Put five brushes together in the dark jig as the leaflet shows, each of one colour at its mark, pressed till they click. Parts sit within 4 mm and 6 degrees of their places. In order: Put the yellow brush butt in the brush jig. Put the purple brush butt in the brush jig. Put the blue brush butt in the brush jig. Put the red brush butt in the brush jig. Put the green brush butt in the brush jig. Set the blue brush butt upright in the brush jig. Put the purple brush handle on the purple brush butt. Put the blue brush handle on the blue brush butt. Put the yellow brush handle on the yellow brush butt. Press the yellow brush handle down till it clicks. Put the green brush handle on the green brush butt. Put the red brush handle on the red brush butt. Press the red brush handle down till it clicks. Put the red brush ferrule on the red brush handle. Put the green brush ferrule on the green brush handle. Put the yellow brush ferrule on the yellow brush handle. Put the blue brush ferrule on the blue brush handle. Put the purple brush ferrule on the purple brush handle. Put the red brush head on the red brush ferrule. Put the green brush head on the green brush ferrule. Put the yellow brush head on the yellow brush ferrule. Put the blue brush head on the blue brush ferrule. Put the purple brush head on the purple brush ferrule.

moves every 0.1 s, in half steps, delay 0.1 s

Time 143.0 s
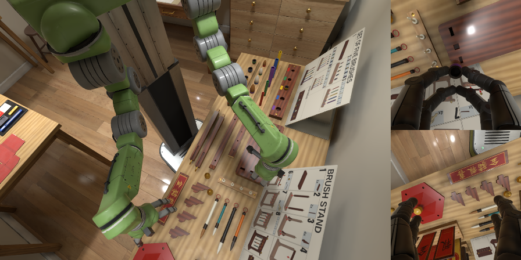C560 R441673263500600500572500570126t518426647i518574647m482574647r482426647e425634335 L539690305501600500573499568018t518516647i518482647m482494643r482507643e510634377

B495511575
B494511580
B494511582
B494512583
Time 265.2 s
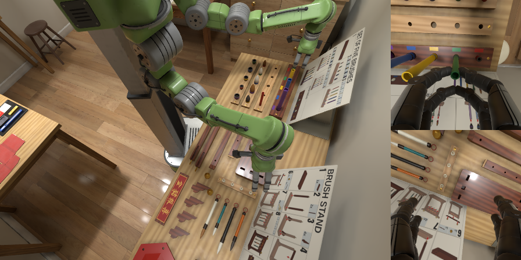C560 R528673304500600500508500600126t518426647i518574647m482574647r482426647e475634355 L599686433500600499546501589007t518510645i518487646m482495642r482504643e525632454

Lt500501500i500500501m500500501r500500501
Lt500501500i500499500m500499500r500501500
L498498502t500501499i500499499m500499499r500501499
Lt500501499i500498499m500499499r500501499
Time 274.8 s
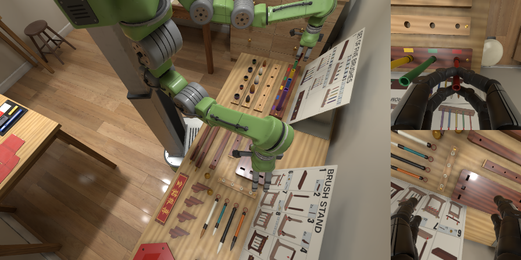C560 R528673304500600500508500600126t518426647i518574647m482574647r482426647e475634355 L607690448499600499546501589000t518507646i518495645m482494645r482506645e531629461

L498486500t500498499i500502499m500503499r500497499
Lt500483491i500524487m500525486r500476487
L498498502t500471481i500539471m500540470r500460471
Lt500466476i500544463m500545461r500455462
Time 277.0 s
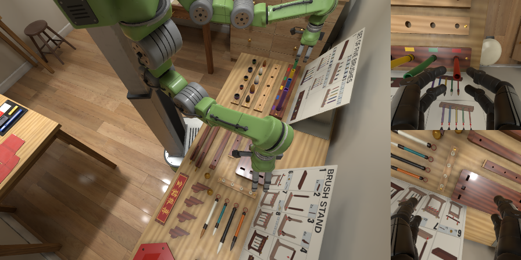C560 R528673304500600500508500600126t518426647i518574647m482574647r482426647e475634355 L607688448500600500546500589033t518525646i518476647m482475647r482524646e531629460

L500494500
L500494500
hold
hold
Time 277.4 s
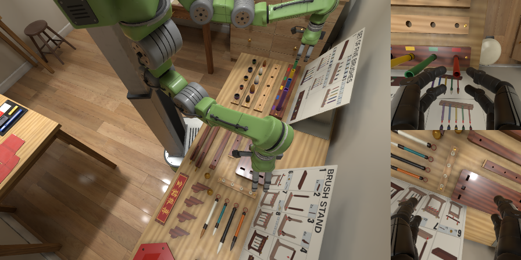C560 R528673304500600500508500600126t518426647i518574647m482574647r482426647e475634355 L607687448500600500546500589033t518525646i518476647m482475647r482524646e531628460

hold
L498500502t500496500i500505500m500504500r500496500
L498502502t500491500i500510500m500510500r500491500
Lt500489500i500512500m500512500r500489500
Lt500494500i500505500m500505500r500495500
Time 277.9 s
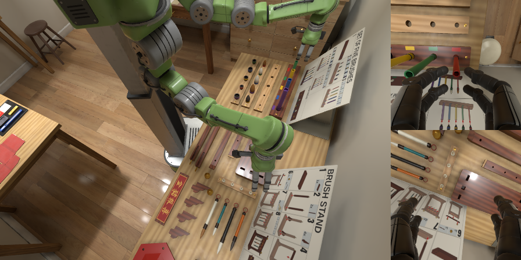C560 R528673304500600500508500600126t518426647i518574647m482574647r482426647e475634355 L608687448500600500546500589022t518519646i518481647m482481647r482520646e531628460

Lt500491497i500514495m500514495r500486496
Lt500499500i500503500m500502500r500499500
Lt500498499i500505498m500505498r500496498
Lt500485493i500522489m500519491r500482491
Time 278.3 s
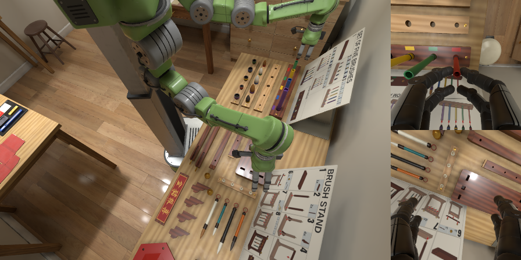C560 R528673304500600500508500600126t518426647i518574647m482574647r482426647e475634355 L608687448500600500546500589010t518514646i518488646m482490645r482510645e531628460

Lt500472484i500538474m500536476r500464476
Lt500467479i500543467m500538470r500462471
Lt500469480i500542468m500535472r500464473
Lt500469480i500543468m500536472
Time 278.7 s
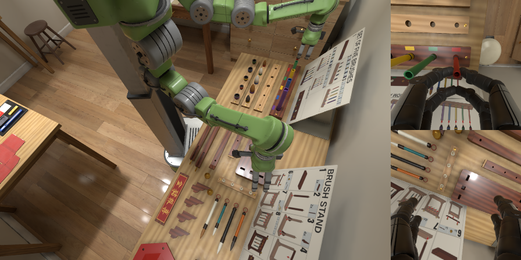C560 R528673304500600500508500600126t518426647i518574647m482574647r482426647e475634355 L608687448500600500546500589005t518511645i518490645m482496642r482505642e531628460

hold
L496498502
L496496502
L496498502
L498500502
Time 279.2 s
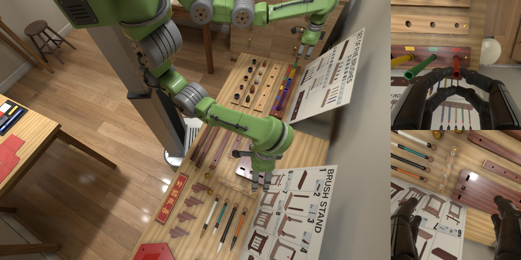C560 R528673304500600500508500600126t518426647i518574647m482574647r482426647e475634355 L607687448500600500546500589005t518511645i518490645m482496642r482505642e531628460

hold
L498502502
L496508502
L496512502
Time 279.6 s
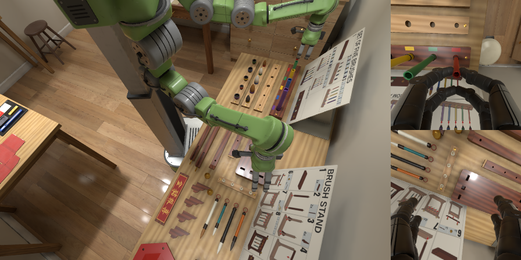C560 R528673304500600500508500600126t518426647i518574647m482574647r482426647e475634355 L607688448500600500546500589005t518511645i518490645m482496642r482505642e531628460

L494516502
L494520502
hold
hold
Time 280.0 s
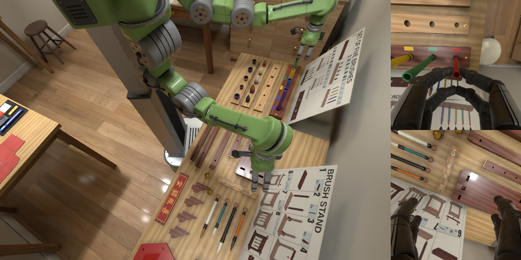C560 R528673304500600500508500600126t518426647i518574647m482574647r482426647e475634355 L607688448500600500546499589005t518510644i518490645m482496642r482505642e531628460

L496508502498502500500
L496500502
L498498502
hold
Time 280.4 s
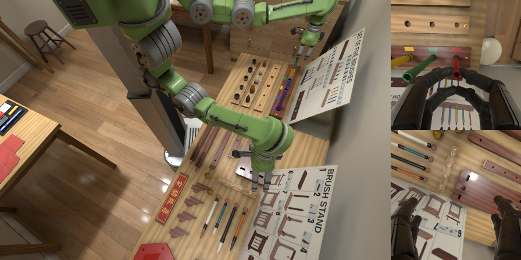C560 R528673304500600500508500600126t518426647i518574647m482574647r482426647e475634355 L607688448500600500547500588005t518510644i518490645m482496642r482505642e531628460

hold
hold
L496498502t500483492i500525487m500520488r500480489
Lt500499500i500501500m500501500r500499500
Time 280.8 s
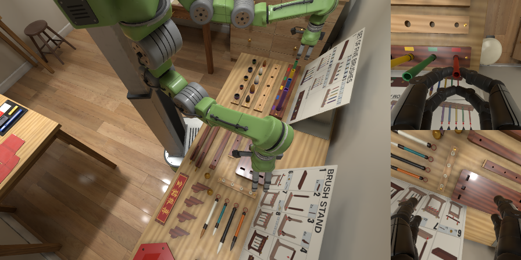C560 R528673304500600500508500600126t518426647i518574647m482574647r482426647e475634355 L607688448500600500547500588005t518510644i518490645m482496642r482505642e531628460

L498498502t500501500i500499500m500499500r500501500
Lt500501500i500499500m500499500r500501500
Lt500502499i500499499m500499499r500501499
L498498502t500502499i500498499m500498499r500502499
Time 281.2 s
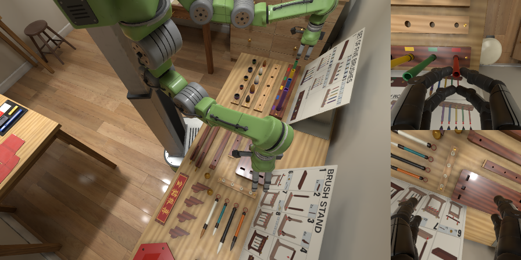C560 R528673304500600500508500600126t518426647i518574647m482574647r482426647e475634355 L607688448500600500547500588010t518513645i518487646m482494643r482508643e531628460

Lt500510500i500489500m500488501r500511501
L498494500t500515501i500485501m500482503r500517503
L498474500t500512501m500483503r500516503
L498452500t500506501m500488502r500511502
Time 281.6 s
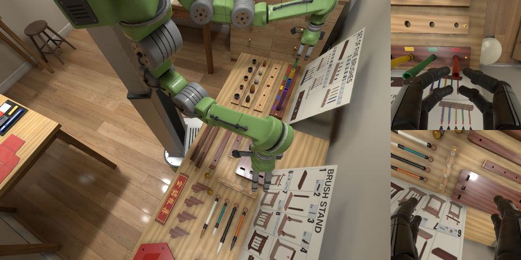C560 R528673304500600500508500600126t518426647i518574647m482574647r482426647e475634355 L607688448500600500547500588026t518522645i518480646m482485644r482516644e531628460

L494444500r500506501
L482454499502498500500
L460470492m500498501r500502501
L437482485500496500500
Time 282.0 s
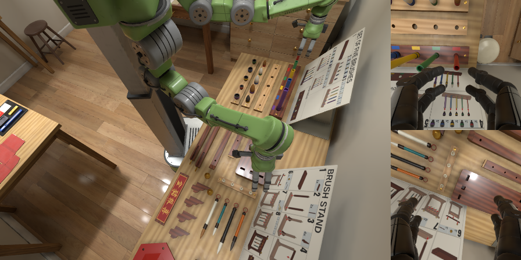C560 R528673304500600500508500600126t518426647i518574647m482574647r482426647e475634355 L606678448501600500546499589040t518528646i518472646m482473646r482527646e530625460

L417494479498494502500
L405498477500492502500
L399502476500492502500
L397506476500490502500
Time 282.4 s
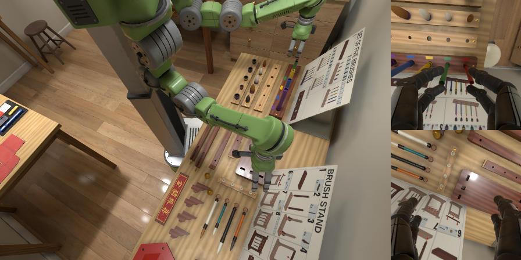C560 R528673304500600500508500600126t518426647i518574647m482574647r482426647e475634355 L591676444501600500543499590040t518528646i518472646m482472647r482528647e517630460

L399510476500490504500
L399514476500490504500
L400518475498490504500
L400522475498490502500
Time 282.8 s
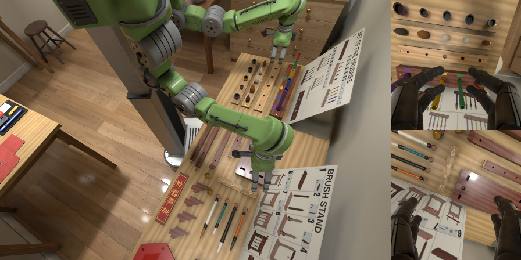C560 R528673304500600500508500600126t518426647i518574647m482574647r482426647e475634355 L571677438501600501537499593040t518528646i518472646m482472647r482528647e498635460

L402528475500490502500
L405536477500490502500e429526516
L409548479500492504500e435532520
L417556481500494504500
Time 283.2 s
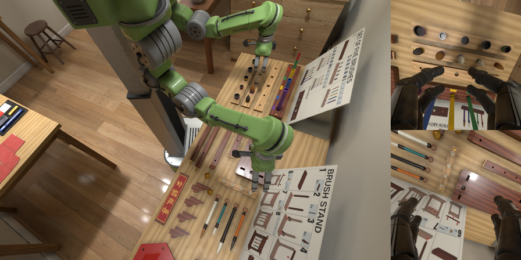C560 R528673304500600500508500600126t518426647i518574647m482574647r482426647e475634355 L551683433502600501530499595040t518528646i518472646m482472647r482528647e482639463

L435566484498496502500
L453574491
L474582495
L488584499
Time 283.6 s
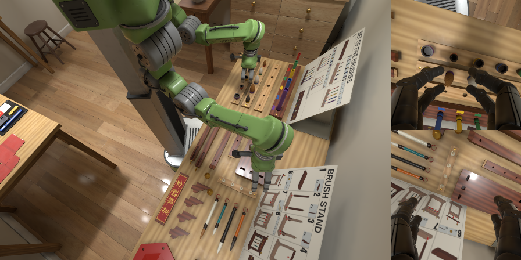C560 R528673304500600500508500600126t518426647i518574647m482574647r482426647e475635355 L537696430501600500527500596040t518528646i518472646m482472647r482528647e471646467

L496572500
L498554502
L498528502
hold
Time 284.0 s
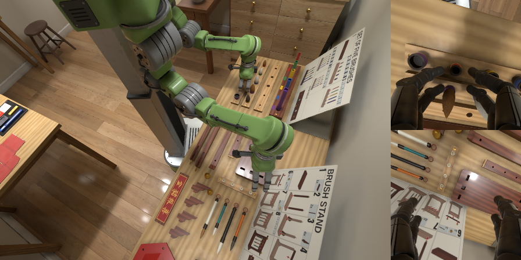C560 R528673304500600500508500600126t518426647i518574647m482574647r482426647e476635355 L536711429500600500527500596040t518528646i518472646m482472647r482528647e470651468

hold
L498500500t500498501i500502501m500503500r500497500
L498502500t500493501i500507501m500509500r500491500
Lt500489500i500511500m500512500r500488500
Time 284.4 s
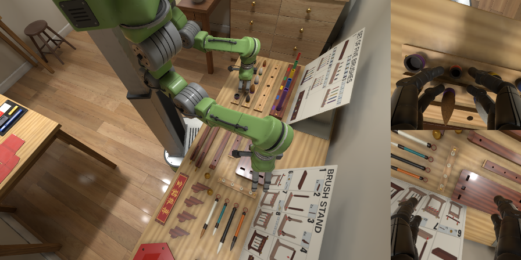C560 R528673304500600500508500600126t518426647i518574647m482574647r482426647e475635355 L536712429500600500527500596039t518527646i518472646m482472647r482527647e469652468

Lt500487500i500513500m500512500r500488500
Lt500494500i500507500m500505500r500495500
Lt500490497i500514495m500514495r500486495
Lt500478488i500531483m500530483r500470483
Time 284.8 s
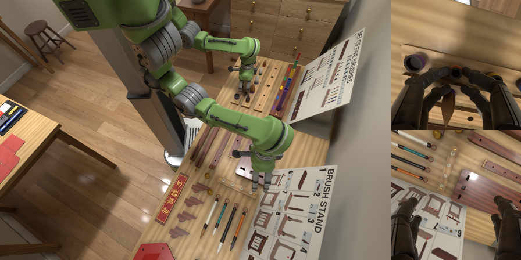C560 R528673304500600500508500600126t518426647i518574647m482574647r482426647e475635355 L536712429500600500527500596018t518516647i518482647m482484647r482515647e469652468

L498498502t500467479i500545468m500543469r500457469
Lt500467478i500545467
L498496500t501467479i500546467m500535474r500465474
L498484500i500547467
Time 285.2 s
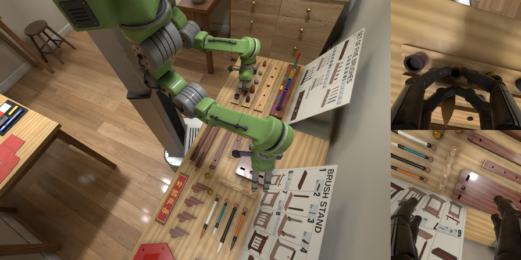C560 R528673304500600500508500600126t518426647i518574647m482574647r482426647e475635355 L536712429500600500527500596013t518513645i518484646m482495642r482505641e469652468

L498468500t501468480
L498444500
L500426502502500500500
L508414506
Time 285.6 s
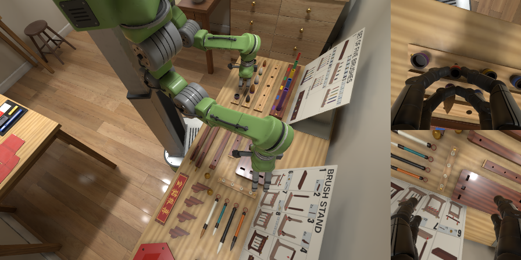C560 R528673304500600500508500600126t518426647i518574647m482574647r482426647e475635355 L536706429500600500527500596013t519513645i518484646m482495642r482504642e469649468

L520410507
L539412512500502502500
L557420517
L571434520500504500500
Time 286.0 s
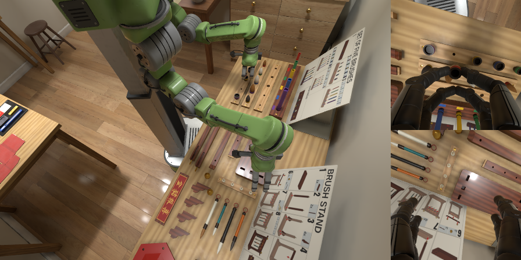C560 R528673304500600500508500600126t518426647i518574647m482574647r482426647e476635355 L540688430501600500528499596013t519513645i518484646m482495642r482504642e474642466

L581446524500506500500
L586458525500508500500
L590466525500510498500
L592474525500510498500
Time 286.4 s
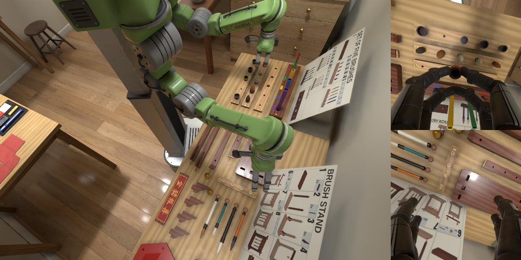C560 R528673304500600500508500600126t518426647i518574647m482574647r482426647e475635355 L554678434500600500531500595013t519513645i518484646m482495642r482504642e488634462

L594480527502510498500
L596486527502510498500
L598490527500510498500t499468481i501547466
L596496527500510496500
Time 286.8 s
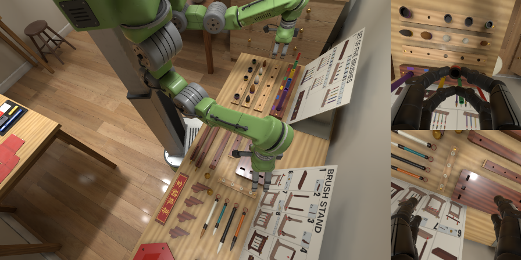C560 R528673304500600500508500600126t518426647i518574647m482574647r482426647e475635355 L576673440499600501538500592013t519513645i518484646m482495642r482504642e505630460

L594498527500508496500
L592502525500508496500
L585502523500506496500
L567504520500504496500
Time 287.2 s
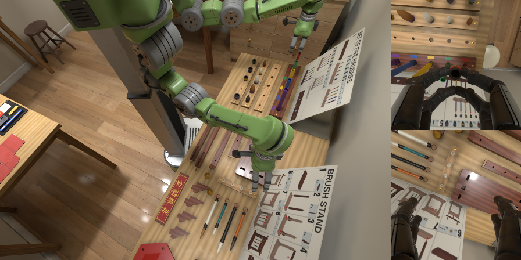C560 R528673304500600500508500600126t518426647i518574647m482574647r482426647e475635355 L596672445499600500544500590013t518513645i518484646m482495642r482504642e523625459

L549504515500502496500
L524504507500502496500
L506500502
L498500500
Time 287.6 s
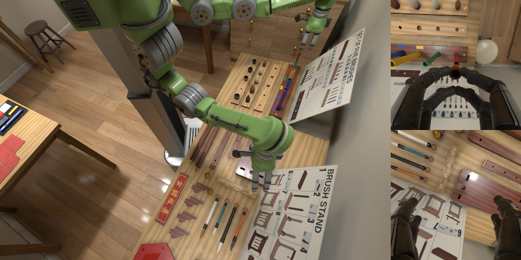C560 R528673304500600500508500600126t518426647i518574647m482574647r482426647e475635355 L607673448499600500546500589013t518513645i518484646m482495642r482504642e532621460

hold
L498502500
L498514502498500500500
L498528504496500500500
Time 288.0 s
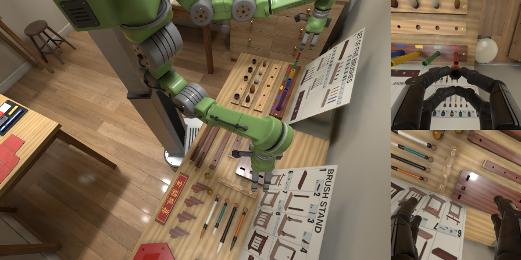C560 R528673304500600500508500600126t518426647i518574647m482574647r482426647e475635355 L607673448500600500546500589013t518513645i518484646m482495642r482504642e532621460

L496530504
L496522502
L496516502
L498516502
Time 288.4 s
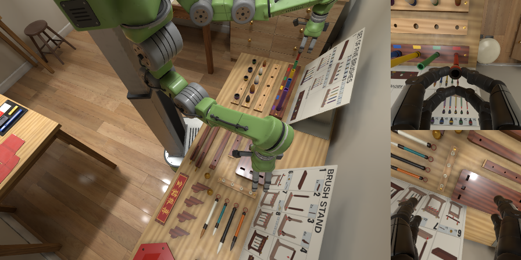C560 R528673304500600500508500600126t518426647i518574647m482574647r482426647e475635355 L607678448500600499546501589013t518513645i518484646m482495642r482504642e531624461

L496522502
L494526502
L492536502
L492542502t501467480i500546468
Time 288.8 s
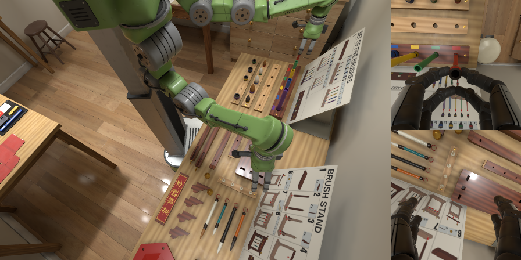C560 R528673304500600500508500600126t518426647i518574647m482574647r482426647e475635355 L607680448501600499546501589013t518513645i518484645m482495642r482504642e531625461

hold
hold
L496520502
L498504502
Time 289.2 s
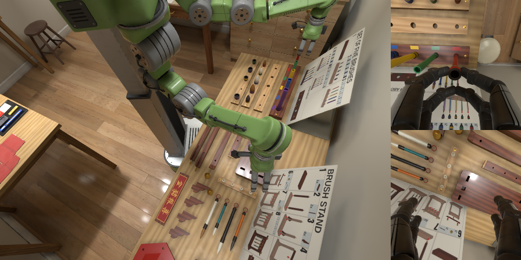C560 R527673304500600500508500600126t518426647i518574647m482574647r482426647e476635355 L607681448501600499546500589013t518513645i518483645m482495642r482504642e532625461

L498492502
L498480502
L496478502
L496480502
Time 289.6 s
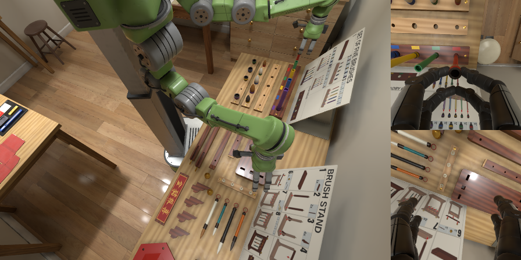C560 R529673304500600500508500600126t518426647i518574647m482574647r482426647e475635355 L608680448499600499546501589013t519513645i518484646m482495642r482504642e531624461

hold
hold
hold
hold
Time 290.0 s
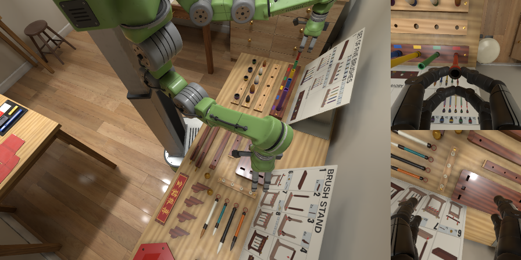C560 R528673304500600500508500600126t518426647i518574647m482574647r482426647e475635355 L607677448500600499546501589013t519513645i518484646m482495642r482504642e531623461

hold
hold
L496510500t500475486i500538478m500528482r500473482
L496520500t500491496i500514495m500510495r500490495
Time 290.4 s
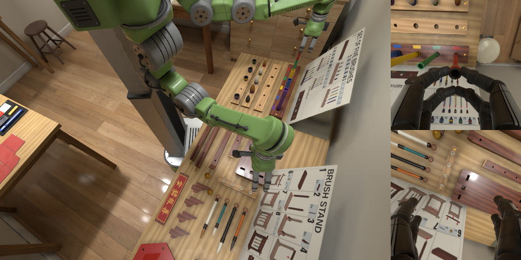C560 R528673304500600500508500600126t518426647i518574647m482574647r482426647e475635355 L608677448500600499546501589013t519513645i518484646m482495642r482504642e531623461

L498516502t500501500i500500501m500500501r500500501
Lt500501500i500499500m500499500r500501500
Lt500501500i500499500m500499500r500501500
Lt500501499i500498499m500499499r500501499
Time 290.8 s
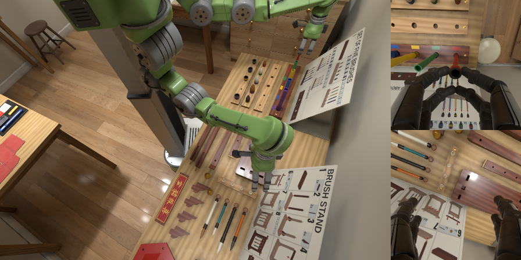C560 R528673304500600500508500600126t518426647i518574647m482574647r482426647e475635355 L608680449500600499546501589017t519515646i518482647m482493643r482506643e531624461

L496498500502500500500t500506500i500495500m500493501r500507501
L496496500t500514500i500488499m500484502r500517502
L498476500502500500500t500512501i500489500m500482503r500518503
L496456502i500494500m500485502r500515502
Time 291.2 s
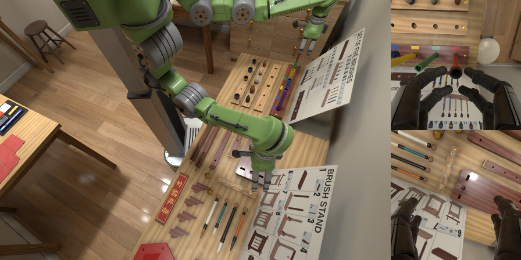C560 R528673304500600500508500600126t518426647i518574647m482574647r482426647e475635355 L607680448500600500546500589034t519524646i518475646m482484644r482516644e531624460

L483456511500498500500m500491502r500509502
L463470520500496500500
L436488536500492500500
L416502547500488502500m500499500
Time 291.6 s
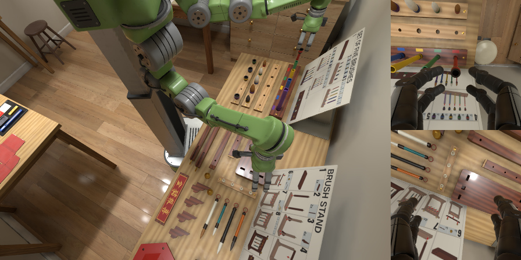C560 R528673304500600500508500600126t518426647i518574647m482574647r482426647e475635355 L603672451501600500544500590042t519529646i518471646m482472647r482528646e528623461

L405516553500484502500m500499500r500501500
Re502498500 L405524553500482502500e417544527
L407536553500482502500e415544525
L409544551500482504500e417542523
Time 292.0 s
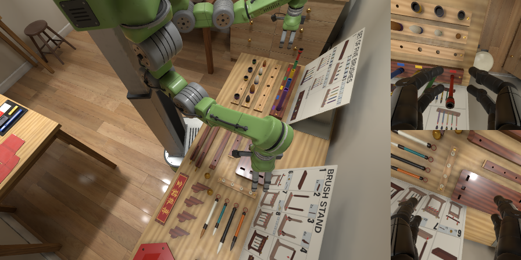C560 R528673304500600500508500600126t518426647i518574647m482574647r482426647e475634355 L584675461501600500534500594042t519529646i518471646m482471647r482529647e511631467

L413554549500484504500
L418564547500486502500
L428574540500488502500
L440584533500492502500
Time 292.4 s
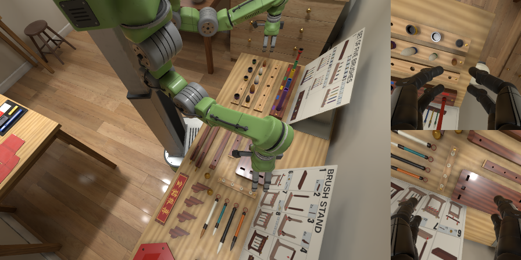C560 R528673304500600500508500600126t518426647i518574647m482574647r482426647e475634355 L567687471501600500523500597042t519529646i518471646m482471647r482529647e493640470

L459592522500496502500
L477594513
L490580507
L496558502
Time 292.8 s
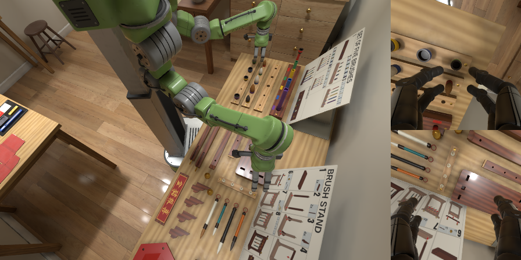C560 R528673304500600500508500600126t518426647i518574647m482574647r482426647e475634355 L560706475499600500521500598042t519529646i518471646m482471647r482529647e484649471

L498530500
L498510500
hold
hold
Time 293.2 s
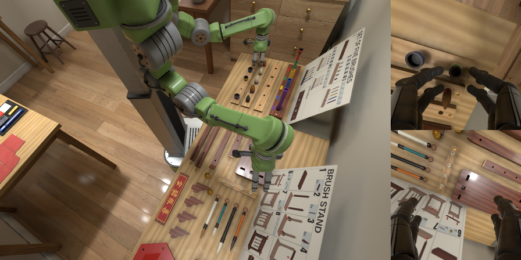C560 R528673304500600500508500600126t518426647i518574647m482574647r482426647e475634355 L560712475500600500521500598042t519529646i518471646m482471647r482529647e483652471

hold
hold
L498500500500498500500
L500500500
hold
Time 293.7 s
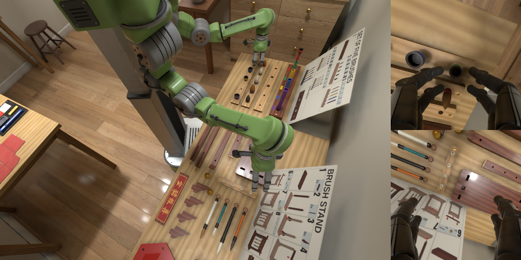C560 R528673304500600500508500600126t518426647i518574647m482574647r482426647e475634355 L560712475500600500520500598042t519529646i518471646m482471647r482529647e483652471

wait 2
L498500500t500495500i500505500m500506500r500494500
L498502500t500490500i500510500m500511500r500489500
Lt500489500i500511500m500512500r500488500
Lt500489500i500511500m500512500r500488500
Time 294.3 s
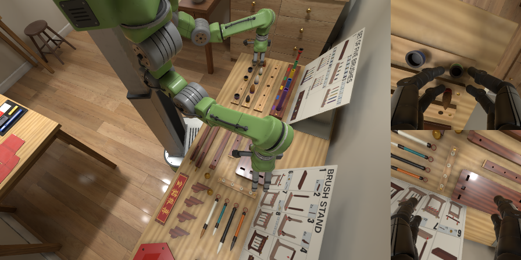C560 R528673304500600500508500600126t518426647i518574647m482574647r482426647e475634355 L560712474500600500520500598034t519525646i518475646m482475647r482525647e483653471

Lt500491500i500511500m500505500r500495500
Lt500501500i500501500m500505500r500495500
Lt500494498i500509497m500509497r500491497
Lt500480490i500528485m500527486r500473486
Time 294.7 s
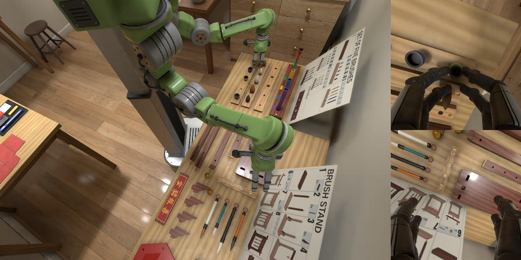C560 R528673304500600500508500600126t518426647i518574647m482574647r482426647e475634355 L560712474500600500520500598019t519517647i518482647m482485647r482515647e483652471

Lt500467481i500543472m500540471r500460471
L498496500500500498500t500465478i500546467m500537470r500463470
L498484500i500546467m500536472r500464472
L498468500
